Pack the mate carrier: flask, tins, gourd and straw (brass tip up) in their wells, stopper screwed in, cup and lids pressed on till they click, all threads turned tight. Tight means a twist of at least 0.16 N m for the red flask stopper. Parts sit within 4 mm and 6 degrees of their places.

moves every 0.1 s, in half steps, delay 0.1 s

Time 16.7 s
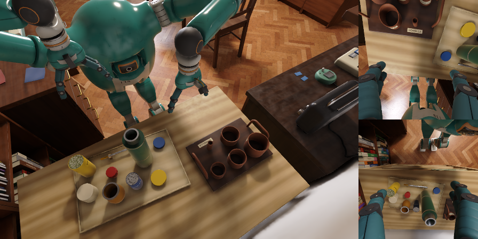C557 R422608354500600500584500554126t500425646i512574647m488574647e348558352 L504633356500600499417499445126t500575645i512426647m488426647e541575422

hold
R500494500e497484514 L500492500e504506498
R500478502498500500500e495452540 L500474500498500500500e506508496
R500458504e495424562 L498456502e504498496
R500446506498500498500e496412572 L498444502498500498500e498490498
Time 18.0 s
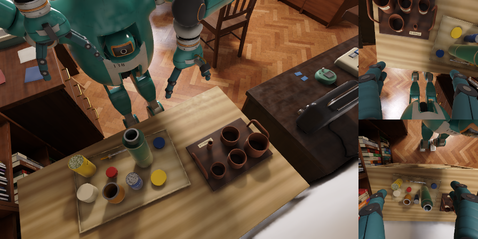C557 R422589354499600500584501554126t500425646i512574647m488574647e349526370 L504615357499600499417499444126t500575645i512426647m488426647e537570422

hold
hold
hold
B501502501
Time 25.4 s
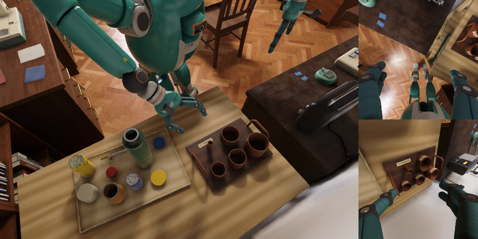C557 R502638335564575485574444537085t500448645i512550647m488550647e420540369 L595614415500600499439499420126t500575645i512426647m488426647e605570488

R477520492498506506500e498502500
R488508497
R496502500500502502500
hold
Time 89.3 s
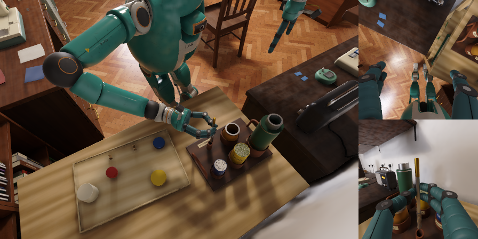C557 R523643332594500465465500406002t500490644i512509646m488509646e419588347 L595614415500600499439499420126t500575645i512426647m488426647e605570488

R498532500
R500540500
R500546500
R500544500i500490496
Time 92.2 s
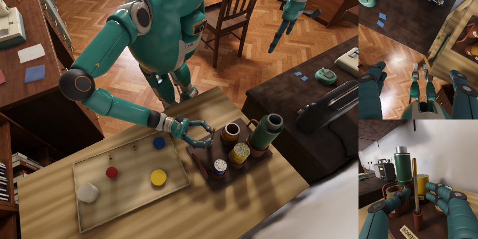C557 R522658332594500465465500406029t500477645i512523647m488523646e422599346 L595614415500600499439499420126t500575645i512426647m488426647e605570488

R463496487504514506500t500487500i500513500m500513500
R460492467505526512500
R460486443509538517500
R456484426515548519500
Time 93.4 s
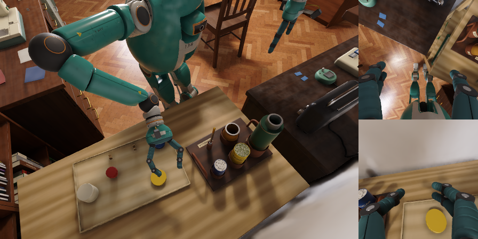C557 R483653300524545414404500474055t500464645i512536647m488536646e416574351 L595614415500600499439499420126t500575645i512426647m488426647e605570487

R419500490530556502500
R424502498528556498500
R431504505528558496500
R439506511529556492500
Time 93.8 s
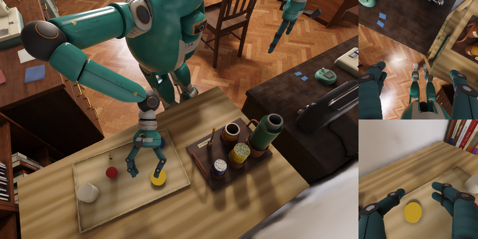C557 R464653297488563423401501517055t500464645i512536647m488536646e415568354 L595614415500600499439499420126t500575645i512426647m488426647e605570487

R445506514527556490500
R453506516527558488500
R462508519525558484500
R468510520521556482500
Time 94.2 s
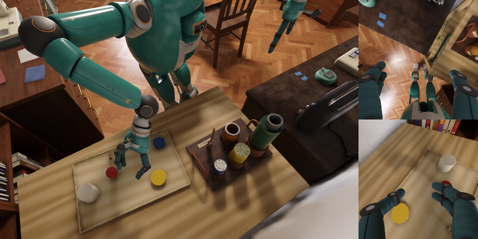C557 R450655301463580453421500561055t500464645i512536647m488536646e415566355 L595614415500600499439499420126t500575645i512426647m488426647e605570488

R475512516520556479500
R481512513518556477500
R485514509516556475500
R486514505512556473500
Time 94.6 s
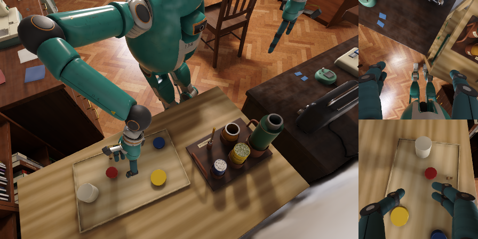C557 R445657305463591481454500589055t500464645i512536647m488536646e415566355 L595614415500600499439499420126t500575645i512426647m488426647e605570488

R482516501508556473500
R478518496506556472500
R466520493504556472500
R456522495500554472500
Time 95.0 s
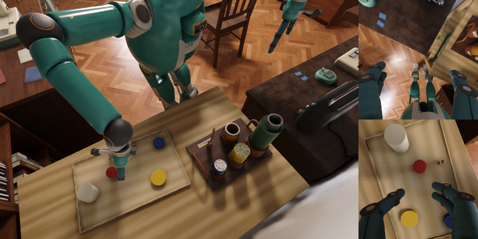C557 R441661305480598499496500600055t500464645i512536647m488536646e414564356 L595614415500600499439499420126t500575645i512426647m488426647e605570488

R448522496498548474500
R446520498496542480500e483490517
R456514501497530486500
R470508502497516490500
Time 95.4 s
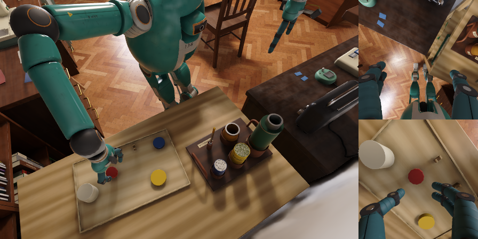C557 R430666305497600501531500595055t500464645i512536647m488536646e410562360 L595614415500600499439499420126t500575645i512426647m488426647e605570488

R482506503498508496500
R496502502500502500500
hold
hold
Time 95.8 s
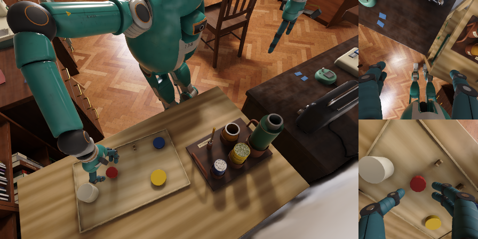C557 R427667305500600500536500593055t500464645i512536647m488536646e410561361 L595614415500600499439499420126t500575645i512426647m488426647e605570488

R500500500
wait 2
R498506500t500502500i500498500m500498500
R498512500t500510499i500492499m500492500
R498522500t500504500i500496500m500497500
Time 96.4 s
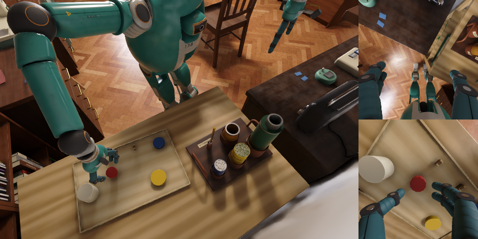C557 R427667305500600500535500594054t500464645i512535647m488535646e410561360 L595614415500600499439499420126t500575645i512426647m488426647e605570488

R496530500t500499500i500501500m500500501
R496534500t500496501i500503500m500502500
R498532500t500500501i500499500m500499500
R500522500t500507499i500494499m500495499
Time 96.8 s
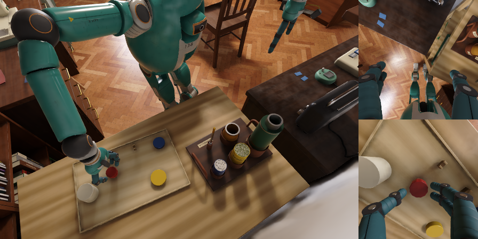C557 R426674305500600500535500594049t500466645i512533646m488533647e412565357 L595614415500600499439499420126t500575645i512426647m488426647e605570488

R500512500t500502500i500498500m500498500
hold
hold
Rt500504500i500496500m500496500
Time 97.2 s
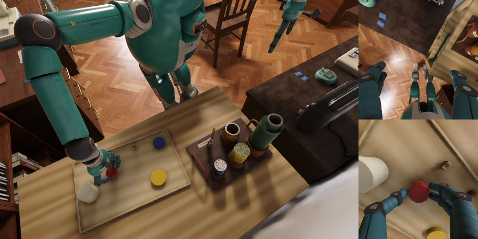C557 R426677305500600500535500594044t500469645i512530646m488530647e412566357 L595614415500600499439499420126t500575645i512426647m488426647e605570488

Rm500495500
Rt500505500i500495500m500495500
Rt500505500i500496500m500495500
Rt500499500i500496500m500501500
Rt500501500i500500501m500499500
Rt500510497i500494498m500492498
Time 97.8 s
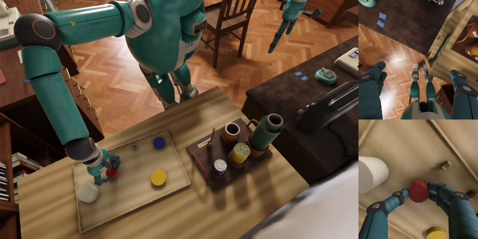C557 R426677305500600500535500594037t500472646i512525647m488527647e412566357 L595614415500600499439499420126t500575645i512426647m488426647e605570488

Rt500519494i500488496m500486496
R500498500m500486496
R500488500t500517494i500488496m500486496
R500476500t500517494i500487496m500485496
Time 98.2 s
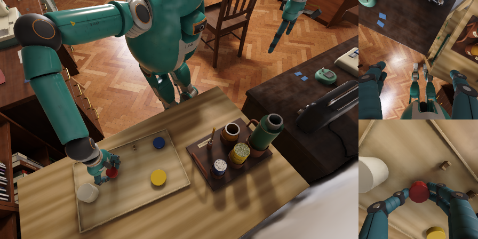C557 R426676305500600500535500594033t500475645i512524646m488526647e412565357 L595614415500600499439499420126t500575645i512426647m488426647e605570488

R500468500t500518494
R500468500
R500480500i500486496m500484495
Rt500519493
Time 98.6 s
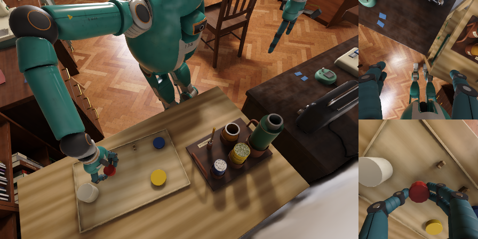C557 R426670305500600500535500594032t500475645i512524646m488525646e411562360 L595614415500600499439499420126t500575645i512426647m488426647e605570488

hold
Rt500520493i500485496m500483495
hold
Rt500521492i500485495
Ri500484495m500482495
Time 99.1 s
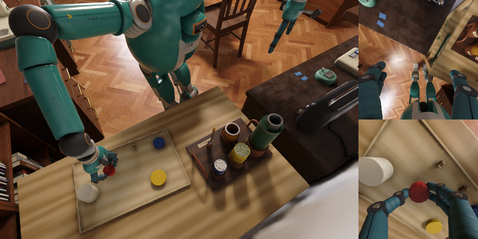C557 R426670305500600500535500594032t500475645i512524646m488525646e411562359 L595614415500600499439499420126t500575645i512426647m488426647e605570488

R500502502
Rt500522492
R500500500t500522491m500481494
Rt500523491i500483494
hold
R506496500
R518492503500496500500
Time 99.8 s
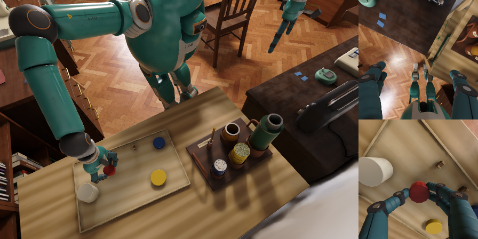C557 R426670305500600500535500594032t500476645i512524646m488525647e411562360 L595614415500600499439499420126t500575645i512426647m488426647e605570488

R538484507500490500500
R561474513500484500500
R583464517500480500500
R599458518500476500500
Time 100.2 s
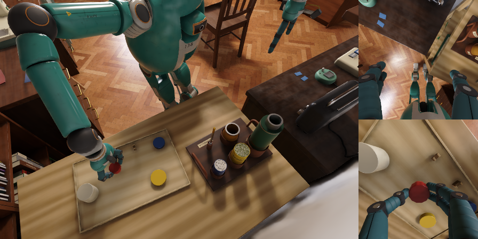C557 R434666307500600500528500596032t500476645i512524646m488525647e411561360 L595614415500600499439499420126t500575645i512426647m488426647e605570488

R605456518500474500500
R607456520500474500500
R607454520500474500500
R609454521500474500500
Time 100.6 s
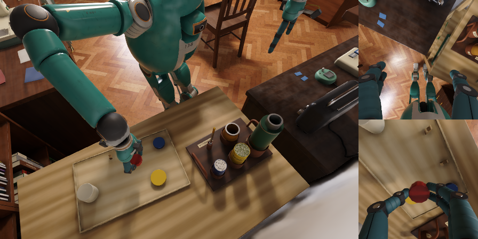C557 R460656311500600500507500600032t500476645i512524646m488525647e413563357 L595614415500600499439499420126t500575645i512426647m488426647e605570487

R609456521500474500500
R607456520502474500500
R607454520502474498500
R607454518500474498500
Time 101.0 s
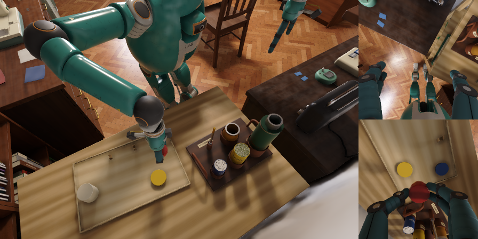C557 R484646316500600500487500599032t500476645i512524646m488525647e422571349 L595614415500600499439499420126t500575645i512426647m488426647e605570487

R607456518500474500500
R607456520500474500500e581534464
R607456520500474500500e589522471
R607456518500474500500
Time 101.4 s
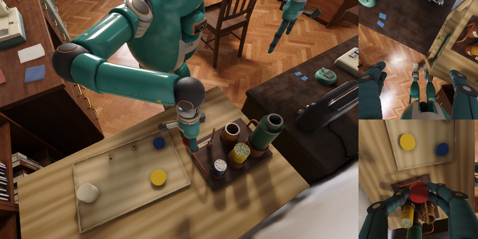C557 R508636320500600500468500595032t500476645i512524646m488525647e440579341 L595614415500600499439499420126t500575645i512426647m488426647e605570487

R607456520500474500500
R609456521498474500500
R609456521498474498500
R607458518500474498500
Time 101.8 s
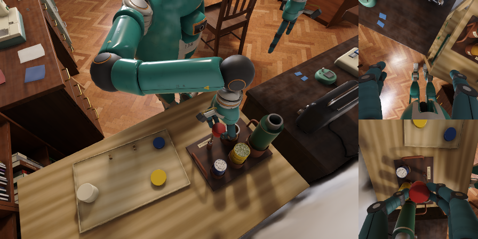C557 R532626324500600500449500586032t500476645i512524646m488525647e464581339 L595614415500600499439499420126t500575645i512426647m488426647e605570487

R609458519500474500500
R611462521500474500500
R605470520498474500500
R593478517498476498500
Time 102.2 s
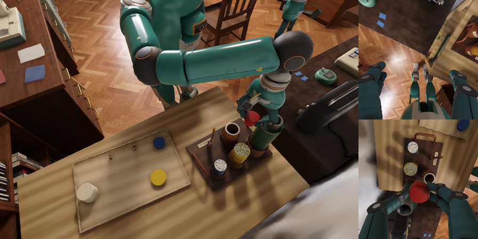C557 R554618328500600501435499576032t500476645i512524646m488525647e484579343 L595614415500600499439499420126t500575645i512426647m488426647e605570487

R573488514498482498500
R548494508500488500500
R526498502
R510500501
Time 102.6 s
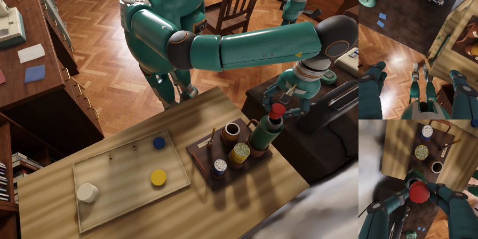C557 R570615331499600501425499566032t500476645i512524646m488525647e502576352 L595614415500600499439499420126t500575645i512426647m488426647e605570487

R502502500498500498500
hold
hold
hold
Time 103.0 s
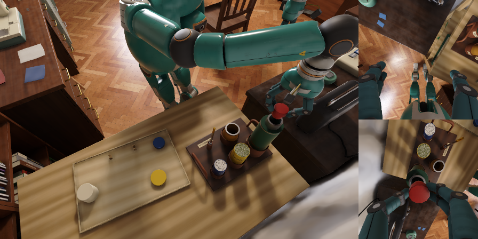C557 R571615331500600500424500565032t500476645i512524646m488525647e503576353 L595614415500600499439499420126t500575645i512426647m488426647e605570487

R500504498
R502510494
R502514494
R502516496
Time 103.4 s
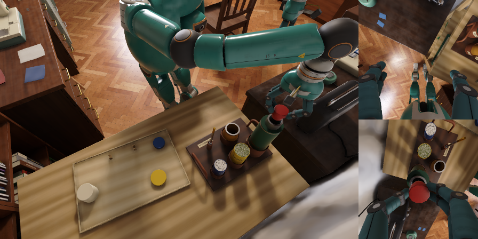C557 R572616330500600500424500565032t500476645i512524646m488525647e503576353 L595614415500600499439499420126t500575645i512426647m488426647e605570488

R500518496
R500518498
R500516500
R500516500
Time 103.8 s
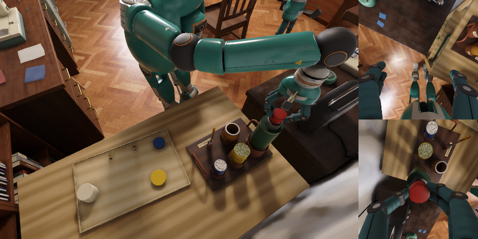C557 R572620329500600500424500565032t500476645i512524646m488525647e503579352 L595614415500600499439499420126t500575645i512426647m488426647e605570488

R500512500
R500508500
hold
hold
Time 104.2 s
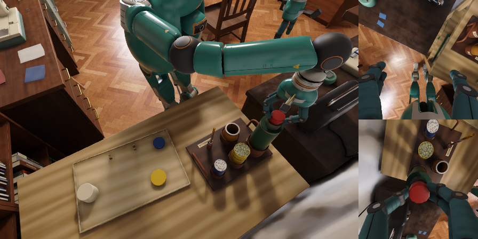C557 R572622330500600500424500565032t500476645i512524646m488525646e502580352 L595614415500600499439499420126t500575645i512426647m488426647e605570488

hold
hold
hold
R500498498
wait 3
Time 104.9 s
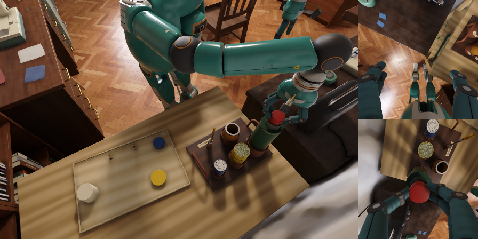C557 R572622329500600500424500565032t500476645i512524646m488525646e503580352 L595614415500600499439499420126t500575645i512426647m488426647e605570488

R498498500500520500500
R498500500500554500500
R498502498500578500500
R500504500500584500500
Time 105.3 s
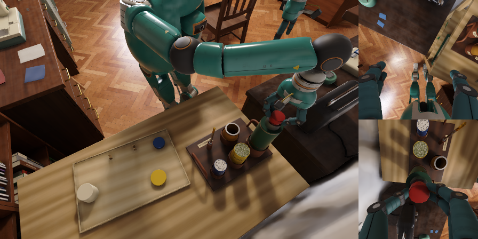C557 R571623329500600500451500587032t500476645i512524646m488525646e502581352 L595614415500600499439499420126t500575645i512426647m488426647e605570488

R500506500500586500500
R500506500500586500500
R498506500500586500500
R500506500500586500500
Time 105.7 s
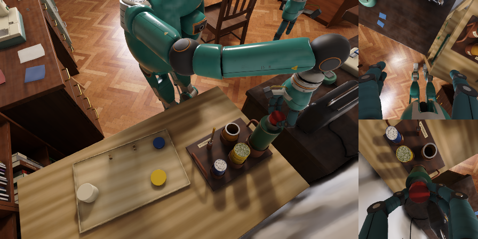C557 R571623329500600500506500600032t500476645i512524646m488525646e502582352 L595614415500600499439499420126t500575645i512426647m488426647e605570488

R500504500502586502500
R500502500502586502500
R500502500500586500500
R500504500500586500500
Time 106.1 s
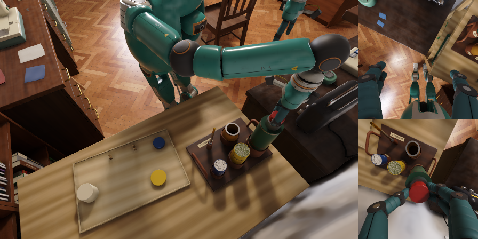C557 R571623330500600500566500575032t500476645i512524646m488525646e502583352 L595614415500600499439499420126t500575645i512426647m488426647e605570487

R498504500500588500500
R500502500502586502500
R500502500502586502500
R502502500500586500500
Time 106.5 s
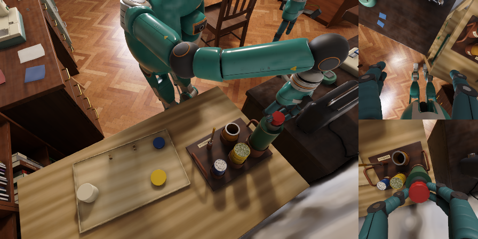C557 R571623330500600500599500511032t500476645i512524646m488525646e503584352 L595614415500600499439499420126t500575645i512426647m488426647e605570488

R500502500500586500500
R500502500502586500500
R500502500502586500500
R500502500500588502500
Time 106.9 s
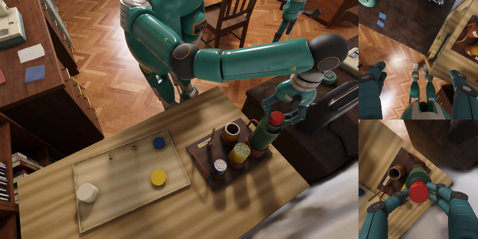C557 R571623330500600500586500449032t500476645i512524646m488525646e503586352 L595614415500600499439499420126t500575645i512426647m488426647e605570488

R502502500500588502500
R502502500502586500500
R500502500502586500500
R500502498502586500500
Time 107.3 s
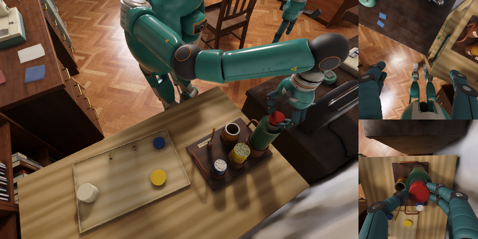C557 R572623330500600500536500407032t500476645i512524646m488525646e504587352 L595614415500600499439499420126t500575645i512426647m488426647e605570488

R500502498500586500500
R500502500500586500500
R502502500502586500500
R502502498502586500500
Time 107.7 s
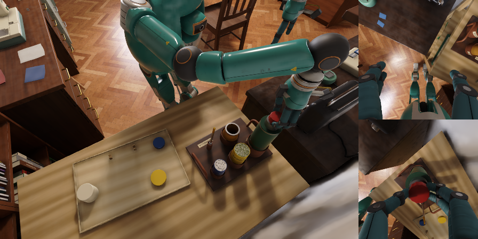C557 R572623330500600500472500404032t500476645i512523646m488525646e505588353 L595614415500600499439499420126t500575645i512426647m488426647e605570488

R500502498502586500500
R500500498502586500500
R500502498500586500500
R500502498500586500500
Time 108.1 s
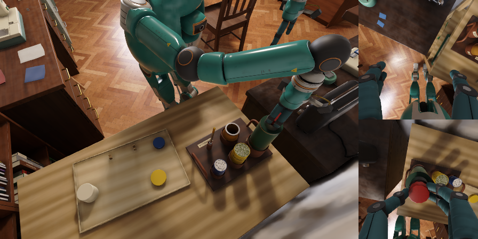C557 R572623330500600500424500435032t500475645i512523646m488525646e506589354 L595614415500600499439499420126t500575645i512426647m488426647e605570488

R500500498502586500500
R500500498502582500500
R500500500500554500500
hold
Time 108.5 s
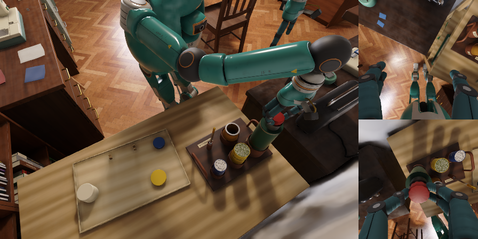C557 R572623330499600500400499492032t500475645i512523646m488525646e507591355 L595614415500600499439499420126t500575645i512426647m488426647e605570488

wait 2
R500500500500500500500t500513496i500490497m500489497
Rt500501500i500499500m500499500
Rt500499500i500501500m500501500
Rt500498500i500503500m500503500
Rt500497500i500504500m500504500
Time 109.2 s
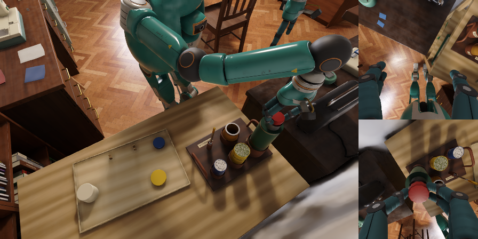C557 R572623330499600500400499494036t500473646i512525646m488527647e507591355 L595614415500600499439499420126t500575645i512426647m488426647e605570488

hold
Rm500501500
Rt500499500
R500500500500494500500t500499500i500501500
R498498502500478498500t500499500i500501500
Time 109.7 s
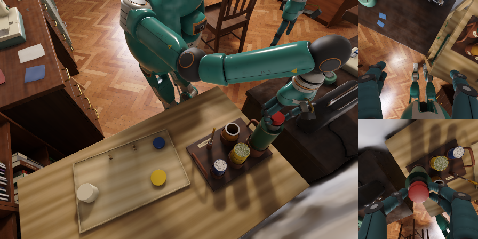C557 R572623330499600500400499492042t500470646i512528646m488529647e507591355 L595614415500600499439499420126t500575645i512426647m488426647e605570488

R498498502500454498500
R498498500500424500500i500501500e489482491
R500498502498404500500e487470489
R500500502498398500500
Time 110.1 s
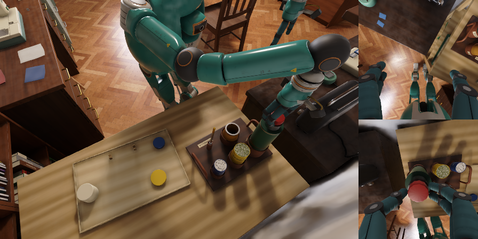C557 R572623330500600500413500451043t500470646i512529646m488529647e506589353 L595614415500600499439499420126t500575645i512426647m488426647e605570487

R500500502500396500500
R498504500500396500500
R500500500500396498500
R500498500500396500500
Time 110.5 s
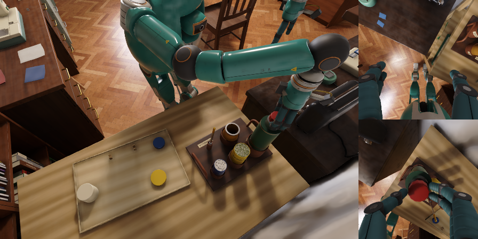C557 R572623330500600500483500401043t500470646i512529646m488529647e504587352 L595614415500600499439499420126t500575645i512426647m488426647e605570487

R498500500498398500500e496488496
R498500500498396500500
R500500500500396500500
R500500500500398500500
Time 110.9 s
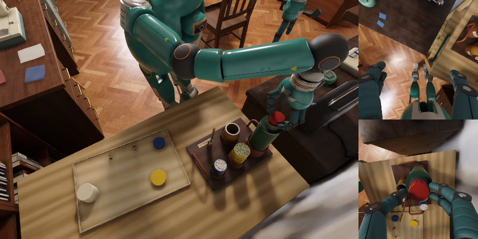C557 R571623330500600500558500418043t500470646i512529646m488529647e503585352 L595614415500600499439499420126t500575645i512426647m488426647e605570488

R500500498500396500500
R498500498500396500500
R500500500500396498500
R500500500500396498500
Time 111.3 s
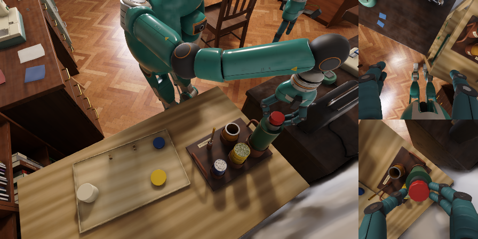C557 R571623330500600500599500484043t500470646i512529646m488529647e503585352 L595614415500600499439499420126t500575645i512426647m488426647e605570488

R500500498498396500500
R500500498498396500500e498490500
R500500500500398500500
R500500500500398500500
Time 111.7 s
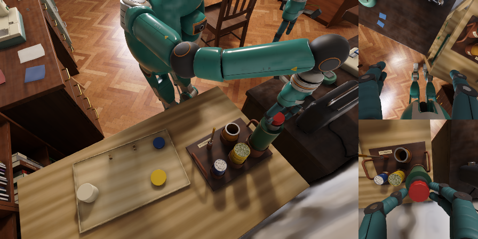C557 R571623330500600500581500558043t500470646i512529646m488529647e503583352 L595614415500600499439499420126t500575645i512426647m488426647e605570488

R502502500498396500500
R502500500498396498500
R500498500500396500500
R500500500500396500500
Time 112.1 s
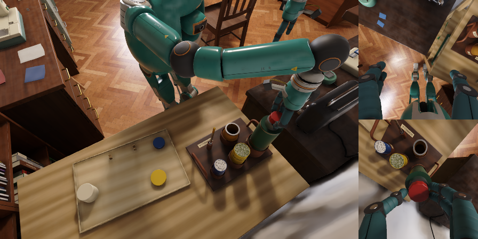C557 R571623330500600500516500599043t500470646i512529646m488529647e503583352 L595614415500600499439499420126t500575645i512426647m488426647e605570488

R502500500498396500500e498492500
R502500500498396500500
R500500500500396500500
R500500500500396500500
